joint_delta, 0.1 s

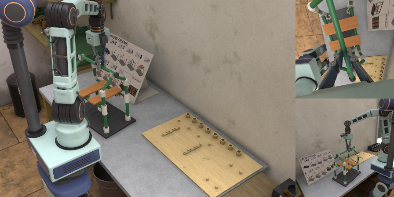R joints -47 4 -3 107 0 68 -57, 321 274 1180, 0 0 -100, 99 17 0, 15. Torso joints 426. Base. Camera -367 -1116 2012, 47 68 -56, 82 -57 -1

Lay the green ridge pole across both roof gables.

R500502500502501497498485 B500500500
